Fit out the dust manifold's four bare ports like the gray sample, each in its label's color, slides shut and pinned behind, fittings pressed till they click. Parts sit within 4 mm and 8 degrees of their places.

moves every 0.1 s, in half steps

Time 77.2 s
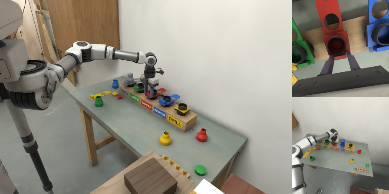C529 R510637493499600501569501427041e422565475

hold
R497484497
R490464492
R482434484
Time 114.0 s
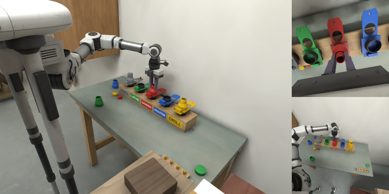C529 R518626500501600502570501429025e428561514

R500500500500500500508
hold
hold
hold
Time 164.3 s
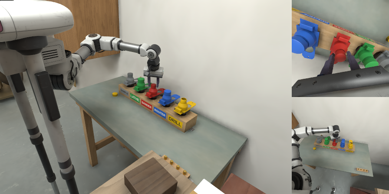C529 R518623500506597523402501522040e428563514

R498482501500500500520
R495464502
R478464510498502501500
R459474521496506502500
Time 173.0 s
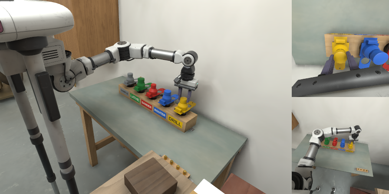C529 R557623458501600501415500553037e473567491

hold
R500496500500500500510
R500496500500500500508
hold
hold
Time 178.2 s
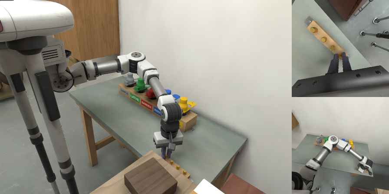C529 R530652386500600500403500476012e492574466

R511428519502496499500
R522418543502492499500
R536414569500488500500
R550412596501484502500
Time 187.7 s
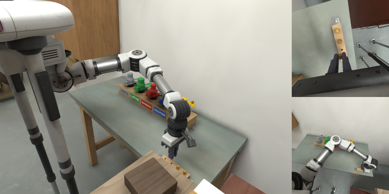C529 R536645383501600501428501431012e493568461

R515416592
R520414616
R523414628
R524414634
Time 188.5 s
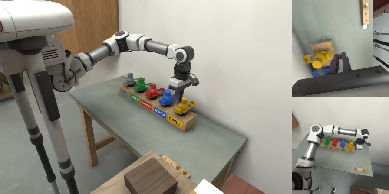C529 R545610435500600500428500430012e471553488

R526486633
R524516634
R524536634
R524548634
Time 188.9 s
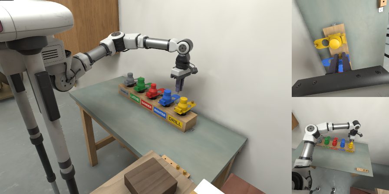C529 R550611464500600500428500430012e465557495

R526554633
R524554621
R520554603
R513550573
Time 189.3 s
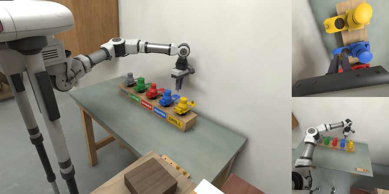C529 R555623490499600500428499430012e465565498

R509544544
R506532519
R502520505
hold
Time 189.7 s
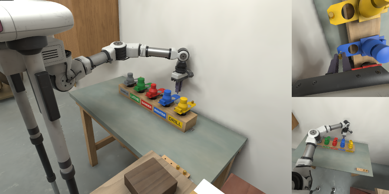C529 R556630496499600501428500430012e465569498

R499502498
hold
hold
R500506500
R497514499
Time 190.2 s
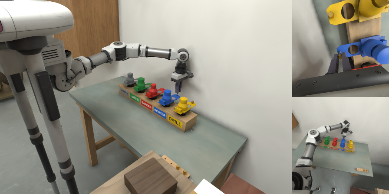C529 R556631496500600501428500430012e465569498

R497516499
R500512500
R502508499
R502506499
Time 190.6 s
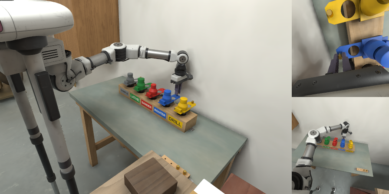C529 R555633496500600501428500430012e465571499

R500504500
hold
hold
hold
R500506500
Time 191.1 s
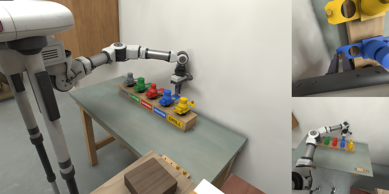C529 R555634496500600501428500430012e465571499

R500512500
R500514500
R500510500
R500506500
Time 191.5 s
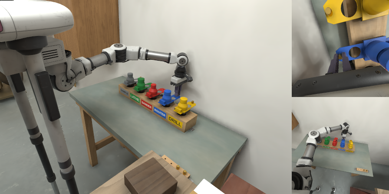C529 R555636496500600501428500430012e465572499

hold
hold
R500502500500500500512
hold
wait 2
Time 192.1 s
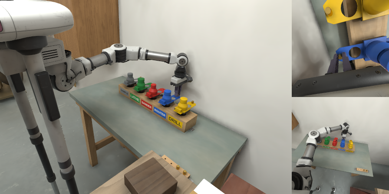C529 R555637496500600501428500430021e465572499

hold
hold
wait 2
R499482498500500500506
R499462492
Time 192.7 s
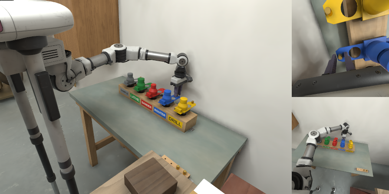C529 R555636496500600501428500430024e465572499

R496432471
R492412444
R489412413
R488428387
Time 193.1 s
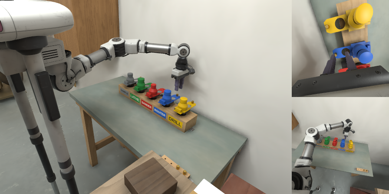C529 R554619485500600501428501430030e464562498

R486458372
R483484367
R483498365
R484502364
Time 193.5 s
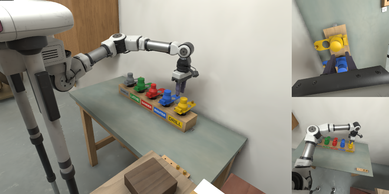C529 R551614457500600501428501430030e468557493

R484510364
R483520365
R483532365
R484544364
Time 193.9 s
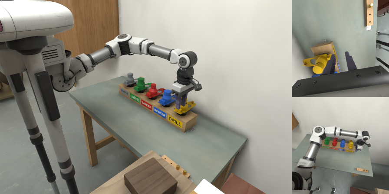C529 R547617427500600501428501430030e477557484

R485550366
R484552364
R483554367
R484554369
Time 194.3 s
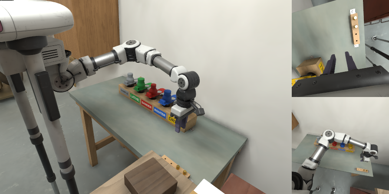C529 R544629398500600501428501430030e488561469

R487552379
R488552396
R491550427
R495544456
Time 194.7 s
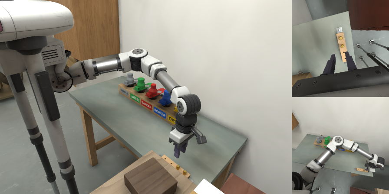C529 R541640376500600501428501431030e496567453

R498532481
R499520494
hold
hold
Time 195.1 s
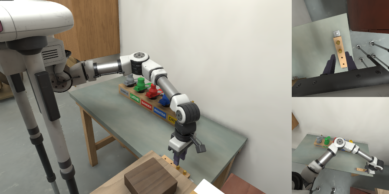C529 R541645373501600501428501431030e497570451

hold
R500508500
R500520500
R500536500
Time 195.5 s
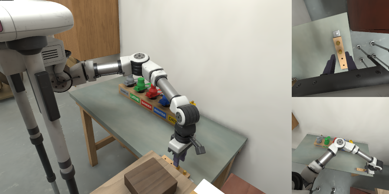C529 R541648374501600501428501431030e497571451

R500544500
R500540500
R500526500
R500512500
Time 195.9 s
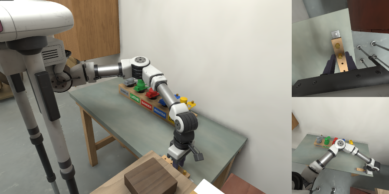C529 R541655373501600501428501431030e498575450

hold
hold
R500500500500500500470
hold
hold
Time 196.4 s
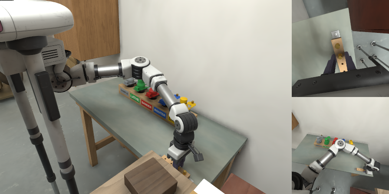C529 R541655374501600501428501431020e498575450

hold
hold
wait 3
R500490500
R501476502
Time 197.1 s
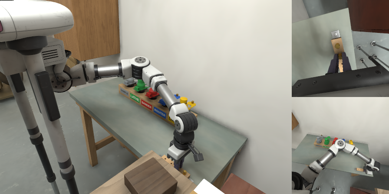C529 R541655374501600501428501431012e498575450

R500454511
R499438522
R496428550
R496426579
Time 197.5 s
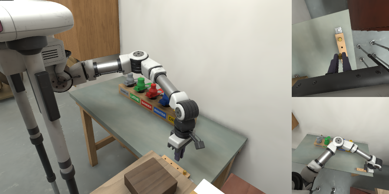C529 R541642379501600501428501431012e495568456

R496424607
R495424625
R495426634
R496426636
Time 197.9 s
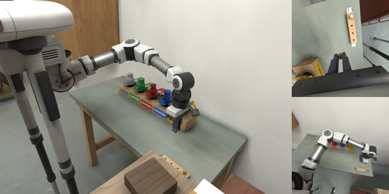C529 R540626405501600500428501431012e484559475

R496426636
R496430636
R495446634
R495462634
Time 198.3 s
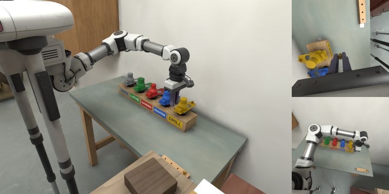C529 R539612434501600500428501431012e468553491

R496482636
R496494636
R496500636
R497502633
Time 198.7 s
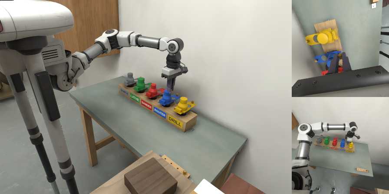C529 R538609463500600500428500431012e456554501

R497508633
R496518636
R496532636
R497544633
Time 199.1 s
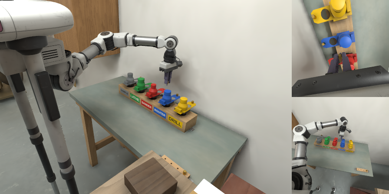C529 R537613492500600500428500430012e448559507

R498552622
R497556605
R498556573
R498550545
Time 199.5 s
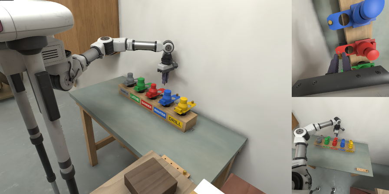C529 R536625514499600500428499430012e446566509

R500536520
R500520504
R501510497
hold
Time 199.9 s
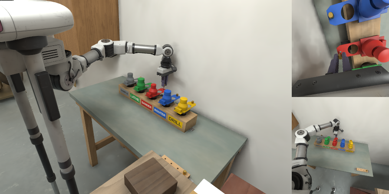C529 R536630517499600501428500430012e446569510

hold
R500498500
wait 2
R500506500
R500514500
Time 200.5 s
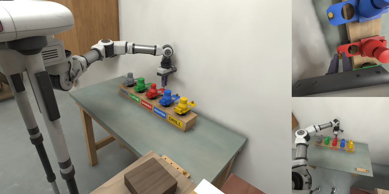C529 R536631517499600501428500430012e446569510

R500516500
R500512500
R500508500
R500508500
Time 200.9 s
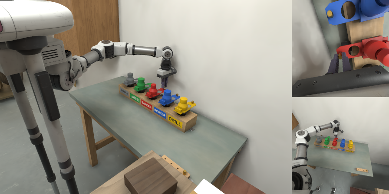C529 R536633517499600501428500430012e446570510

hold
hold
hold
R500506500
R500512500
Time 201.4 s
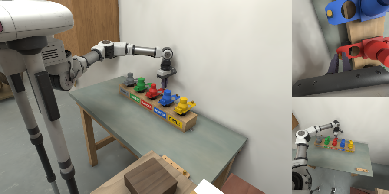C529 R536634517499600501428500430012e446571510

R500512500
R500510500
hold
R500504500
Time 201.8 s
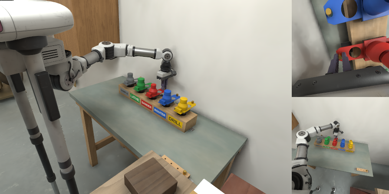C529 R536636517499600501428500431012e446572510

hold
hold
R500500500500500500512
hold
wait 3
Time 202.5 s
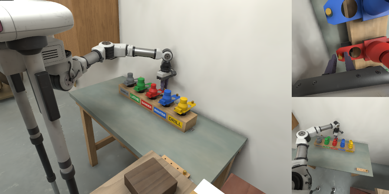C529 R536637517499600501428500431024e446572510

hold
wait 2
R500484496500500500506
R500464485
R502434462
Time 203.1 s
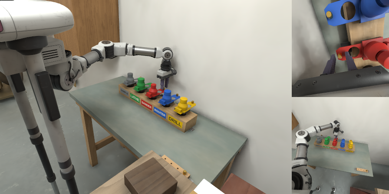C529 R536633515499600501428500431030e446570510

R505414434
R507420404
R508444382
R508472373
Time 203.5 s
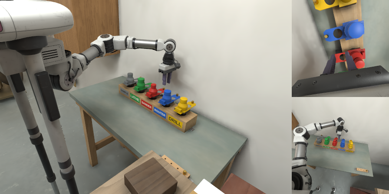C529 R537617497500600501428501430030e448561508

R509490371
R508500369
R508500369
R509500371
